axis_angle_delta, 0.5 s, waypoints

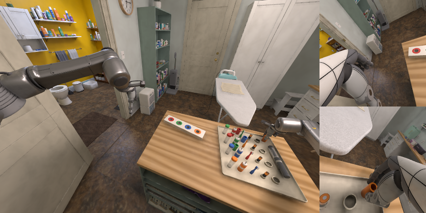R 580 -811 49, 0 -1 -100, 60 -80 1, 20, tips 15 31 134, 26 67 135, 7 68 135, -11 44 71. L 639 92 337, 0 0 -100, -100 0 0, 104, tips 9 10 133, 25 -112 135, 6 -113 135, -11 -113 131. Base. Camera 144 -10 661, 82 -7 -57, -8 -100 0

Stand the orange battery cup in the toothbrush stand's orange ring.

right position: 0.0 0.1 2.0; gripper: 0.4; thumb: 0.1 1.0 -0.2; index: -0.1 -0.4 -0.1; middle: 0.0 -0.6 -0.1; ring: 0.0 0.0 -0.6
left position: 0.0 0.0 0.0; rotation: -0.71 -0.71 0.01 0.1
base: 0.0 0.0 0.0
